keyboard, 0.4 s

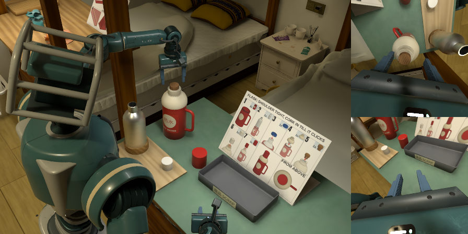R 106 1008 737, 4 51 86, 100 -1 -4, 38. L -14 831 1283, 1 100 -1, -98 1 -21, 78. Base. Camera 1156, 0 63 78, 100 0 0

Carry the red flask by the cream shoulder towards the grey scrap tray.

L> d2 f13 w21 q1
